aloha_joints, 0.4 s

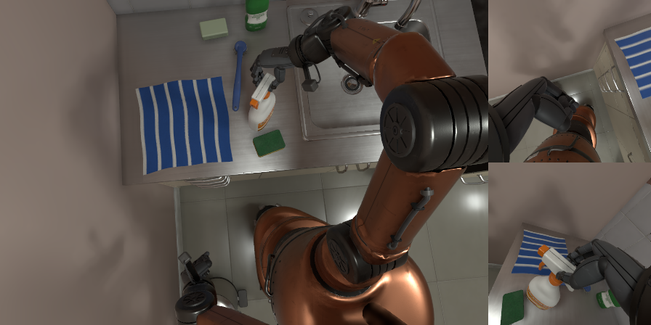R joints 75 4 -12 114 -124 -52 90, 178 -551 320, 18 30 -94, 86 -50 0, 17, tips 13 24 104, 16 54 105, 2 53 105, -11 52 103. L joints -76 58 -49 110 55 39 27, 353 -163 250, -43 -49 -76, -74 -28 61, 0, tips 18 -37 68, 15 -39 104, 5 -37 63, -8 -34 55. Torso joints 279. Camera 255 -272 998, -2 -14 -99, -100 9 0
[-1.332, 1.014, -0.859, 1.913, 0.952, 0.680, 0.475, 0.00, 0.018, -0.037, 0.068, 0.015, -0.039, 0.104, 0.005, -0.037, 0.063, -0.008, -0.034, 0.055, 1.314, 0.071, -0.216, 1.981, -2.161, -0.912, 1.566, 0.22, 0.013, 0.024, 0.104, 0.016, 0.054, 0.105, 0.002, 0.053, 0.105, -0.011, 0.052, 0.103, 0.279]

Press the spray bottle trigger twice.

[-1.255, 1.037, -0.743, 1.892, 1.134, 0.764, 0.550, 0.00, 0.018, -0.037, 0.068, 0.014, -0.041, 0.105, 0.005, -0.036, 0.063, -0.008, -0.034, 0.055, 1.202, -0.042, -0.130, 2.178, -2.209, -0.828, 1.515, 0.03, 0.014, 0.063, 0.083, 0.017, 0.029, 0.094, 0.004, 0.041, 0.099, -0.010, 0.044, 0.100, 0.280]
